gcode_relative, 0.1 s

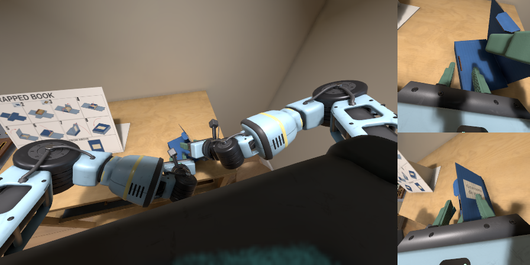R 444 -68 112, 68 43 -59, 23 -89 -38, 54. L 433 -8 45, 81 0 -59, -7 -99 -10, 40. Base. Camera 149 -21 573, 58 -17 -79, -28 -96 0

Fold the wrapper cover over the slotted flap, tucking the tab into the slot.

T1 G91 G1 X-0.7 Y2.9 Z-1.1 A0.0 B0.0 C0.0 S54.3
T2 G91 G1 X1.7 Y0.6 Z-0.5 A-0.3 B-0.5 C-3.9 S40.5
